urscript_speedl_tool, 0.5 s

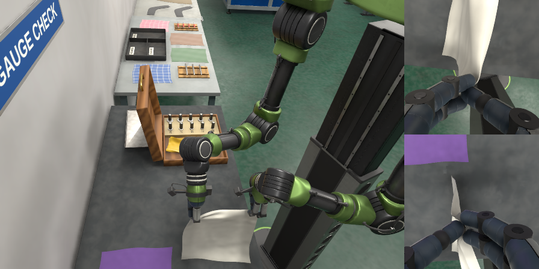R 33 801 517, 0 100 0, -12 0 99, 0, tips 0 -17 144, 12 -3 145, -12 -3 145. L 228 793 536, 0 100 1, -13 -1 99, 0, tips 0 -2 142, 12 -5 148, -12 -11 142. Base. Camera 1015, 5 66 75, 100 -7 0

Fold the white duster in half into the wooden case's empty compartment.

speedl(in_tool([-0.001, 0.003, -0.092, 0.00, 0.00, 0.00]), a=5) # right
rq_move(255) # right
set_thumb([0.000, 0.000, 0.000]) # right
set_index([0.000, 0.000, 0.000]) # right
set_middle([0.000, 0.000, 0.000]) # right
speedl(in_tool([0.000, 0.009, -0.097, 0.00, 0.00, 0.00]), a=5) # left
rq_move(255) # left
set_thumb([0.000, 0.000, 0.000]) # left
set_index([0.000, 0.000, 0.000]) # left
set_middle([0.000, 0.000, 0.000]) # left
set_base([0.000, 0.000, 0.000])
